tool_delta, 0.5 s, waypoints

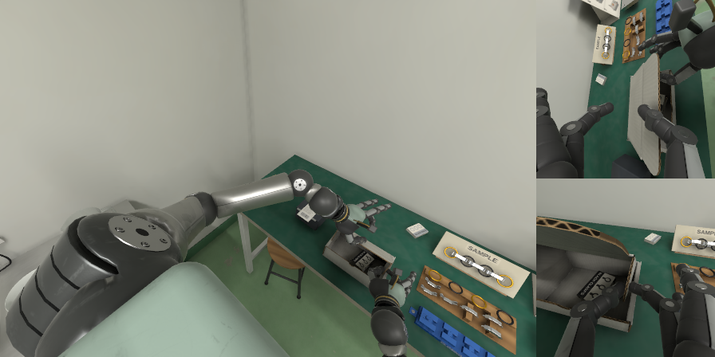R 393 697 302, 45 44 78, 88 -10 -46, 2, tips 0 -9 145, 23 77 145, 0 11 146, -23 77 145. L 318 572 374, 74 67 3, -53 61 -58, 34, tips 0 27 145, 23 -102 129, 0 -25 147, -23 -102 129. Base. Camera 1655, 0 67 74, 100 0 0

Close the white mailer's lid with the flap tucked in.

R492518471515498492527t500484500i500519489m500513501r500519489 L500500500t500499500i500500500m500500500r500500500 B500500500
